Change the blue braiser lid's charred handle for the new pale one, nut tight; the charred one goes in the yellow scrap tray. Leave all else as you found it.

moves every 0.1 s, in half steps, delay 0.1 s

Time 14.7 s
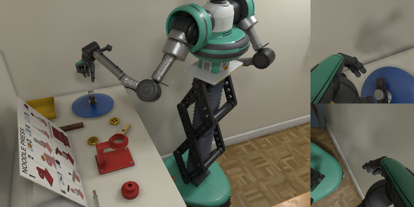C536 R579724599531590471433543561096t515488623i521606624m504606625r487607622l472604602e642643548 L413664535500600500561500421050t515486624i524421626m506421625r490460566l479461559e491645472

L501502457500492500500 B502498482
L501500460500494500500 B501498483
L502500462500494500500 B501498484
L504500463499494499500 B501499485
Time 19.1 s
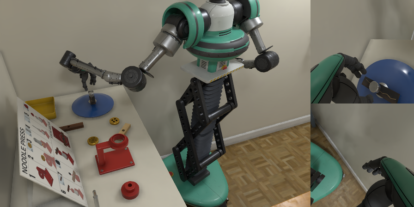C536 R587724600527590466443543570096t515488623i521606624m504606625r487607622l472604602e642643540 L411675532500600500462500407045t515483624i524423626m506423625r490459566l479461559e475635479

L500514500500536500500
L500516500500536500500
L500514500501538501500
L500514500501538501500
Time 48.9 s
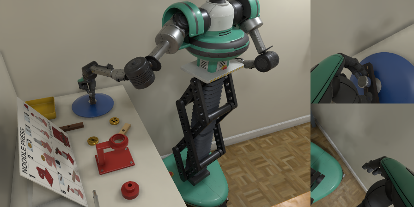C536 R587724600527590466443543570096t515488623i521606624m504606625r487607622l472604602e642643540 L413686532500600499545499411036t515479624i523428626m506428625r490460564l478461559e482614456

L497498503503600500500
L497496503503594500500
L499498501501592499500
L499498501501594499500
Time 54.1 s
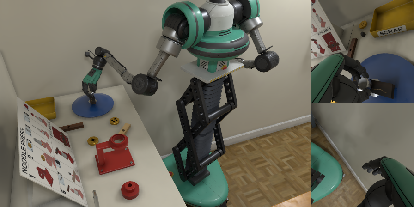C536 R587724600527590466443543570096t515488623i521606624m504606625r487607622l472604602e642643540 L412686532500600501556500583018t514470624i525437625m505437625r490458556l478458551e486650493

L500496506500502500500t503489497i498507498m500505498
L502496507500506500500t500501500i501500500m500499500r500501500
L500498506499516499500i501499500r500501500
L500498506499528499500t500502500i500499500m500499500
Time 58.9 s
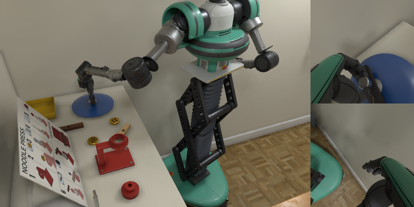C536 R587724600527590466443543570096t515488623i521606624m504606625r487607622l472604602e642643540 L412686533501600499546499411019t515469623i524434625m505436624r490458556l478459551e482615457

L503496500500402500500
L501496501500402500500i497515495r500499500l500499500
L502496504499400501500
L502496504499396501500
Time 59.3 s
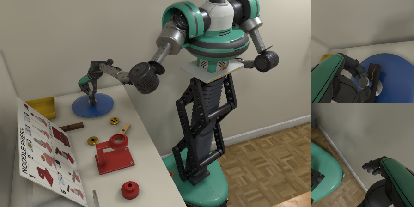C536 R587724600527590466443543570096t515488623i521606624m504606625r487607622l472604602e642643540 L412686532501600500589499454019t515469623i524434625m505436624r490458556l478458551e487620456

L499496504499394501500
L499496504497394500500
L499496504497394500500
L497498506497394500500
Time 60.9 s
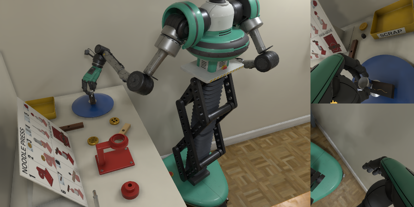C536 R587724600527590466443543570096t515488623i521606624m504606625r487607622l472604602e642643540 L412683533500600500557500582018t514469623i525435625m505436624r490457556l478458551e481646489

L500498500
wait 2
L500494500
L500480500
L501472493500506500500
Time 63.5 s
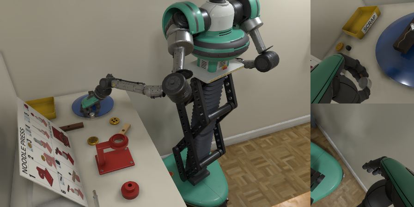C536 R587724600527590466443543570096t515488623i521606624m504606625r487607622l472604602e642643540 L420694493500600500600500490018t514469623i525435625m505436624r490457556l478458551e517628450

L501536501
L503520500
hold
hold
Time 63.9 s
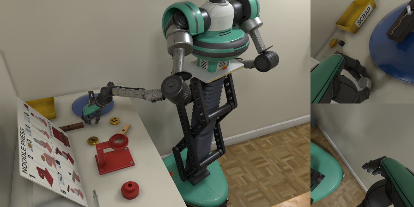C536 R587724600527590466443543570096t515488623i521606624m504606625r487607622l472604602e642643540 L420703493500600500599500490018t514469623i525435625m505436624r490457556l478458551e517631452

L500506500
hold
Lt502486496i498507498m500506498
L500506500500498500500t500499500i500501500m500501500
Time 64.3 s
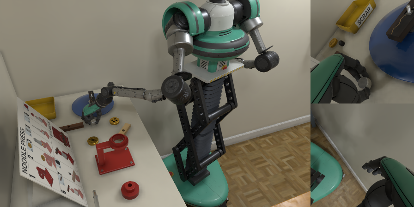C536 R588724600527590466443543570096t515488623i521606624m504606625r487607622l472604602e642643540 L420703493500600500599500490018t514469623i525436625m505436624r490457556l478458551e517631452

L500504500t500501500i500499500m500499500
L501502501499498499500t500501500i500498500m500498500
L500492500499498499500t500501500i500498500m500497500
L500474500t500502500i500497500m500497500
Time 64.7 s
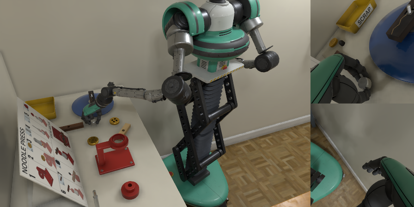C536 R587724600527590466443543570096t515488623i521606624m504606625r487607622l472604602e642643540 L420703493500600500600500491023t514472624i525433625m505434624r490457556l478458551e518632452

L500452500t501509500i500492500m500492501r500502502l500501501
L500432500t501513500i499488500m501488501r500501504l501502505
L496422513501498499500l500502503
L490422534501492499500r500501506l501502505
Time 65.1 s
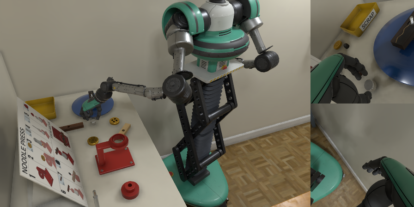C536 R587724600527590466443543570096t515488623i521606624m504606625r487607622l472604602e642643540 L420692493499600500600500492042t515481624i525424626m506424625r490459559l478459554e518628450

L485440562500486500500l500500503
L480470584499478499500r500501505
L476492597499474499500r500500502l500500502
L475502602499472499500r500500502
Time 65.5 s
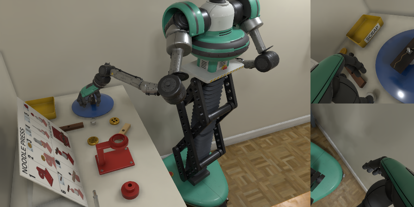C536 R588724600527590467443543570096t515488623i521606624m504606625r487607622l472604602e642643540 L418682504500600500600500501049t515485624i524421625m506421625r490460564l478460557e511632453

L478504599500474500500
L480502587500476500500l501500501
L484502572500480500500
L488502554500486500500
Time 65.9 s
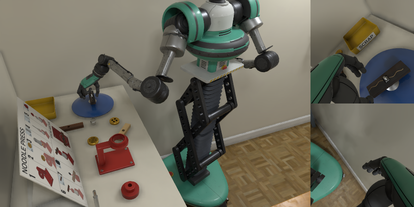C536 R587724600527590466443543570096t515488623i521606624m504606625r487607622l472604602e642643540 L412683526500600500597500523049t515485624i524421625m506421625r490460566l478461559e493641469

L495500536500492500500
L498500514
L500500503
hold
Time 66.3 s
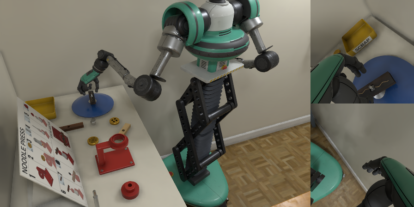C536 R587724600527590466443543570096t515488623i521606624m504606625r487607622l472604602e642643540 L411683532500600500596500528049t515485624i524421625m506421625r490460566l479460559e489642473

hold
L501508501t500495501i499505500m500505500
L504522504t500489501i499511500m500511500
L504532504501498501500t500488500i500512500m500512500
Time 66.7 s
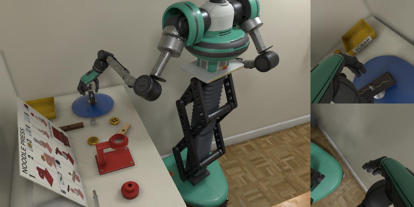C536 R587724600527590466443543570096t515488623i521606624m504606625r487607622l472604602e642643540 L411684532500600500596500528045t515483624i524423625m506423625r490460566l479460559e490642473

L503532503t500489500i500512500m500512500
L501526501t500497499i500502499m500502499
L500518500t501489497i499505498m500505498r500500498l500500499
L501514499t501492498i499503499m500503499r500500497l500500498
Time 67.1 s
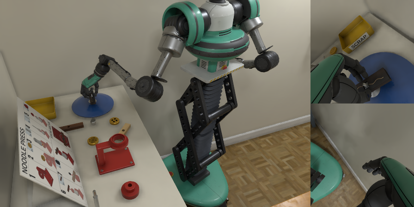C536 R587724600527590466443543570096t515488623i521606624m504606625r487607622l472604602e642643540 L412690533500600500596500529026t515474624i524433625m506433625r490460566l479460559e491644474

L500508500t501491498m500504499
Lt501490498i500505500m500504499r500500497l500500498
L500504500t501489498i500506499m500505499r500499498l500500498
Lt501487497m500506498r500499498
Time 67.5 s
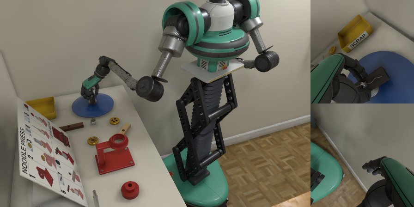C536 R588724600527590466443543570096t515488623i521606624m504606625r487607622l472604602e642643540 L412691532499600500596500529024t515473624i523434625m506434625r490460562l478460557e492644474

Lt501486496i499507498m500507498r500499498l500499498
hold
Lt501484496i499508498r500499498
Lt502483495m499508497l501500499
L500496500t502482495i499509498
L500486500t502481494i499509497m499509497r500500499
L500466500t502480494i499510497l500500499
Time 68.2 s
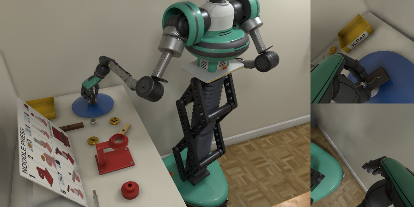C536 R587724600527590466443543570096t515488623i521606624m504606625r487607622l472604602e642643540 L412691532500600500596500529023t515472624i524434625m506434625r490458559l479459554e492644474

L499444499t502479493m500510496r500499499
L484432497t502478493i498511497r500499499
L454436488499502504500t502476492m500511495r500499499l500499499
L424456480498504509500i498512497r499500499
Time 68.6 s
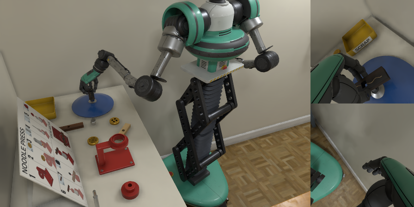C536 R587724600527590466443543570096t515488623i521606624m504606625r487607622l472604602e642643540 L411681532500600501596500529023t515472624i524434625m506434625r490458558l478459553e490642473

L405484473496504510500t503474491i499513496m499512495r499500499l500499499
L395504470496502513500
L394512468495504514500t503473490i498513495m499513495r500499499l500500499
L395512470495504514500
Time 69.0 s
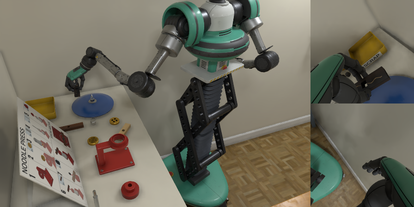C536 R587724600527590466443543570096t515488623i521606624m504606625r487607622l472604602e642643540 L389676526492600498596508526022t515472624i524435625m506435625r489458557l478458552e480638477

L395510470497504516500
L392512470497504516500
L392514470497504516500
L401518472498502514500
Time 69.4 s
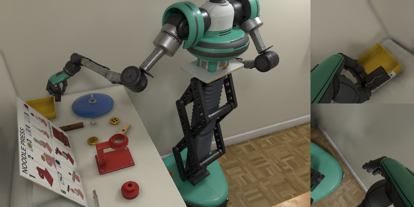C536 R587724600527590466443543570096t515488623i521606624m504606625r487607622l472604602e642643540 L370678520484599495596517523022t515472624i523434625m506434625r490457557l478458551e474636482

L415530477498502511500
L440540486499502510500
L469542493499502507500
L489534498
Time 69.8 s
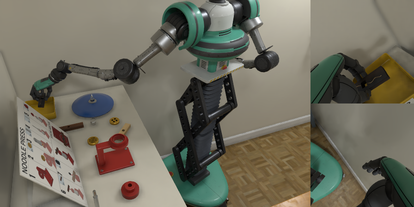C536 R587724600527590466443543570096t515488623i521606624m504606625r487607622l472604602e642643540 L352684514477597494595524522022t515471624i523434625m506434625r490457557l478458551e466633493

L497518500
hold
hold
L500502500
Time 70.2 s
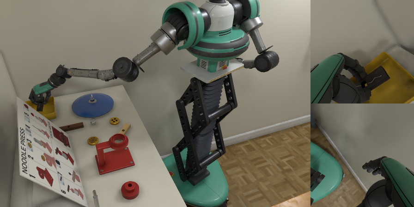C536 R587724600527590466443543570096t515488623i521606624m504606625r487607622l472604602e642643540 L350689514475597494594526521022t515471624i523434625m506434625r490457557l478458551e465633496

L496516504499500501500
L493534510
L495548509500500503500
L499552504
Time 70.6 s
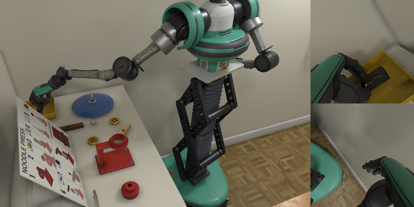C536 R587724600527590466443543570096t515488623i521606624m504606625r487607622l472604602e642643540 L349692515474596494594526521022t515471624i523434625m506434625r490457557l478458551e464633500

L501542501
L501526501
L500510500
hold
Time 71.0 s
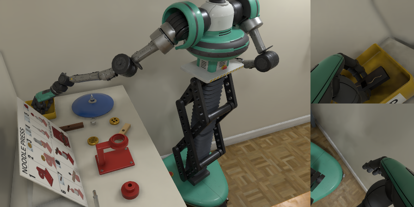C536 R587724600527590466443543570096t515488623i521606624m504606625r487607622l472604602e642643540 L349701515473596494594527521022t515471624i523434625m506434625r490457557l478458551e463632506

hold
hold
L500504500499502499500t501485496i500508498m500507498
Lt500499500i500501500m500501500
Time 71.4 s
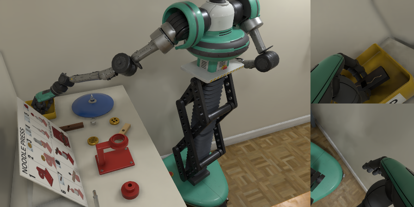C536 R587724600527590466443543570096t515488623i521606624m504606625r487607622l472604602e642643540 L349701515473596494594527521022t515471624i523434625m506434625r490457557l478458551e463632507

L501502499500502500500t500501500i500499500m500499500
L501500499500502500500t500501500i499499500m500499500
L500490500500502500500t500502500i500498500m500498500
L500472500t500502500i500498500m500498500
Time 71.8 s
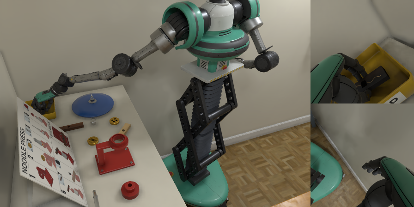C536 R587724600527590466443543570096t515488623i521606624m504606625r487607622l472604602e642643540 L349701515474596494594527519026t515473624i523432625m506432625r490457557l478458551e463632506

L501450499t500509500i500492500m500492500r500501502l500501501
L501426499500498500500t500512500i500489500m500490500r500503504l500500503
L514416494501500499500t500510500i501492500m500491500r500501504l500501504
L539418481501504496500r500503504l501501503
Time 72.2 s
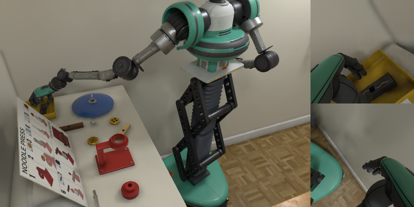C536 R587724600527590466443543570096t515488623i521606624m504606625r487607622l472604602e642643540 L349691515473596494594527520040t515481624i523425625m506426625r490458558l478459552e465633499

L568440470501508493500r500502503l501502504
L592468464501512493500r500502503l501501504
L604490460502514491500r500500502l501501504
L607498460502514491500r500500502l500500502
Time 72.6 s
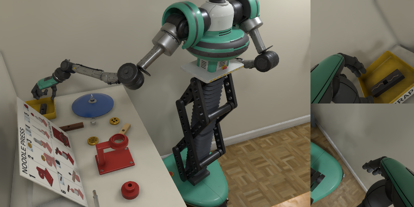C536 R587724600527590466443543570096t515488623i521606624m504606625r487607622l472604602e642643540 L365678510476597496596524513050t515486624i524421625m506421625r490461564l478461558e478633473

L606500458501516490500r500499501
L606502458501516490500r500499501
L607502457500516492500r500499501
L608500458500514492500l501500500
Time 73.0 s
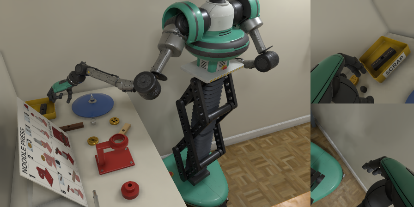C536 R587724600527590466443543570096t515488623i521606624m504606625r487607622l472604602e642643540 L384678503481598499598519504050t515486624i524421625m506421625r490460565l478461559e492633462

L608500458500514492500
L606500458501514490500
L606502458501516490500
L607502460500516492500
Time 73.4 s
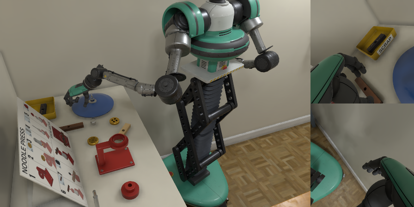C536 R587724600527590466443543570096t515488623i521606624m504606625r487607622l472604602e642643540 L407678495486599500599514493050t515486624i524421625m506421625r490460566l479461559e513631452

L607500460500516492500
L607500460500514492500
L607500460498514490500
L607502460498516490500
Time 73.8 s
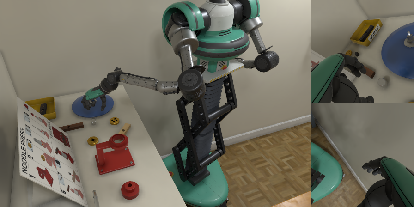C536 R587724600527590466443543570096t515488623i521606624m504606625r487607622l472604602e642643540 L429678488492600501598508481050t515486624i524421625m506421625r490460566l479461559e534621447

L604508462500516492500
L600526464500514492500
L584546471500512494500
L554566482500508494500
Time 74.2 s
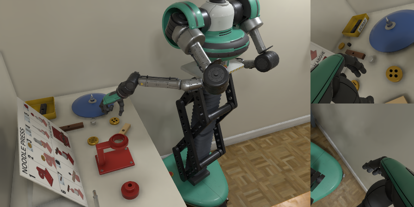C536 R587724600527590466443543570096t515488623i521606624m504606625r487607622l472604602e642643540 L451680480498600500596502471050t515486624i524421625m506421625r490460566l479461559e557620455

L528570490
L510560495
L501540499500500500500
L500518500
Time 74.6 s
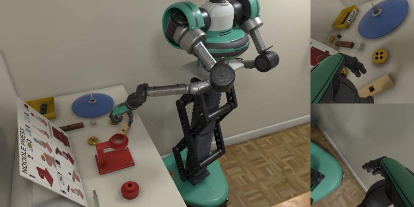C536 R587724600527590466443543570096t515488623i521606624m504606625r487607622l472604602e642643540 L459694477500600500594500467050t515486624i524421625m506421625r490460566l479461559e562623460

L500504500
hold
hold
L499506499500502500500t500495500i500505500m500505500
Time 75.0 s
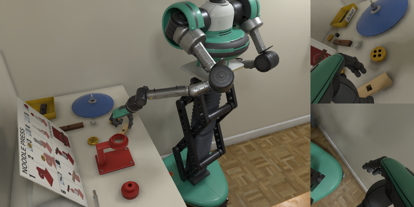C536 R587724600527590466443543570096t515488623i521606624m504606625r487607622l472604602e642643540 L459696477500600500594500467050t515486624i524421625m506421625r490460566l479461559e562624460

L495522493500504500500t500489500i500511500m500511500
L495534493500506500500t500488500i500512500m500512500
L498534496t500489500i500512500m500512500
L499526499t500491500i500506500m500505500
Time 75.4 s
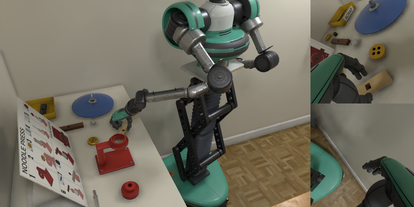C536 R587724600527590466443543570096t515488623i521606624m504606625r487607622l472604602e642643540 L458701476500600500593500464029t515476624i524432626m506431625r490460566l479461559e559625459

L500518500t500502500i500502500
L501512501t501492498i499504499m500503498r500500499l500500499
Lt502481494i498509497m500509496r500500497l500500497
Lt503472490i498513495m500512494
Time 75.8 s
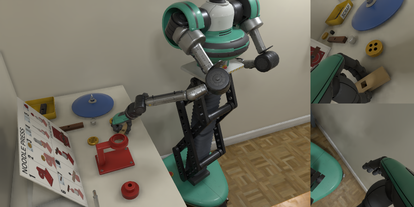C536 R587724600527590466443543570096t515488623i521606624m504606625r487607622l472604602e642643540 L458704476500600500593500464025t515475624i524435626m506434625r490460566l479461559e559626460

Lm500511495r500500497
Lt503473490i498514495m499513495r500500497l501499498
Lt503474491l501499498
Lr500500497l501499498
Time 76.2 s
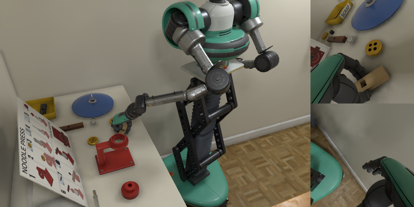C536 R587724600527590466443543570096t515488623i521606624m504606625r487607622l472604602e642643540 L458704476500600500593500464022t515473624i524435625m506435625r490460561l479460555e559626460

Lr500499497l500500498
hold
L499494499r500499498l500500498
L499480499
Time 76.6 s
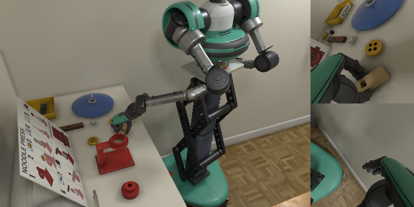C536 R587724600527590466443543570096t515488623i521606624m504606625r487607622l472604602e642643540 L458704476500600500593500464022t515473624i523436625m506436625r490459558l479460553e559626460

L500460500
L500440500r500499498l500499499
L497420503
L491404510500496500500
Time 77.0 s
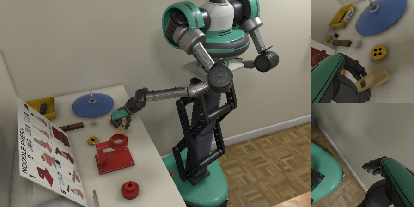C536 R587724600527590466443543570096t515488623i521606624m504606625r487607622l472604602e642643540 L458692476500600499593500464022t515473624i523436625m506436625r490458556l478459552e561621458

L477406528500490500500t502473490r499498499l500499499
L459428552501484499500
L440456572501478499500
L430480583500474500500
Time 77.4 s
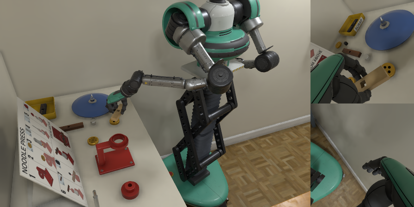C536 R588724600527590466443543570096t515488623i521606624m504606625r487607622l472604602e642643540 L452677484500600500596500472022t515473624i523436625m506435625r490457556l478458551e559623458

L426492587500472500500
L428496588500470500500
L429494590500470500500
L429494590500472500500
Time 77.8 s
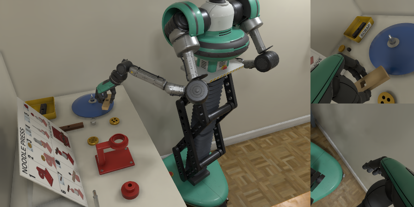C536 R587724600527590466443543570096t515488623i521606624m504606625r487607622l472604602e642643540 L435676504500600501600500496022t515473624i523435625m506435625r490457555l478458551e534643464

L428494588497472500500
L428496588497472500500
L433496585500472500500
L440496578500476500500
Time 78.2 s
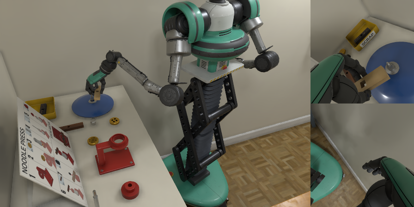C536 R587724600527590466443543570096t515488623i521606624m504606625r487607622l472604602e642643540 L420675522501600500599499517022t515473624i523435625m506435625r490457555l478458551e510653477

L451494563499480501500
L463494547500486503500
L476498529501490501500
L491498513
